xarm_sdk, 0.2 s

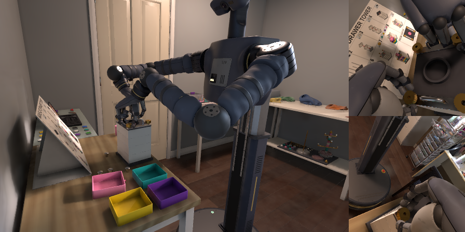R 427 -218 192, 1 1 -100, -71 70 0, 23, tips 15 27 124, 23 66 125, 6 65 125, -10 41 60, -21 40 54. L 493 -85 192, -1 0 -100, -71 71 1, 23, tips 14 -27 124, 24 -65 125, 6 -65 124, -9 -40 61, -21 -40 55. Base. Camera 649 680 437, -41 -87 -26, -91 42 3
right.set_servo_cartesian([427.3, -217.9, 192.4, 179.8, 0.6, -134.8])
right.set_gripper_position(207)
right.move_thumb(14.9, 27.1, 124.0)
right.move_index(23.3, 65.6, 125.0)
right.move_middle(6.4, 65.2, 124.8)
right.move_ring(-9.6, 40.6, 60.0)
right.move_little(-21.5, 39.9, 54.4)
left.set_servo_cartesian([492.7, -85.5, 191.5, 179.7, -0.2, -134.9])
left.set_gripper_position(203)
left.move_thumb(14.4, -27.5, 123.9)
left.move_index(23.5, -65.5, 125.4)
left.move_middle(5.9, -65.4, 124.3)
left.move_ring(-9.4, -39.9, 61.1)
left.move_little(-21.1, -39.8, 55.1)
base.move(0.0, 0.0, 0.0)

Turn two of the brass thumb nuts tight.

right.set_servo_cartesian([427.4, -218.1, 192.3, 180.2, 0.2, -109.8])
right.set_gripper_position(51)
right.move_thumb(15.9, 35.1, 122.1)
right.move_index(23.3, 63.6, 124.0)
right.move_middle(6.3, 62.2, 123.8)
right.move_ring(-9.6, 40.6, 63.0)
right.move_little(-21.5, 39.9, 57.4)
left.set_servo_cartesian([493.0, -85.5, 192.3, 180.0, 0.2, -109.9])
left.set_gripper_position(51)
left.move_thumb(15.4, -35.5, 123.0)
left.move_index(23.5, -63.5, 124.4)
left.move_middle(5.9, -63.4, 124.3)
left.move_ring(-10.4, -40.9, 63.1)
left.move_little(-21.1, -39.8, 57.1)
base.move(0.1, 0.0, 0.0)
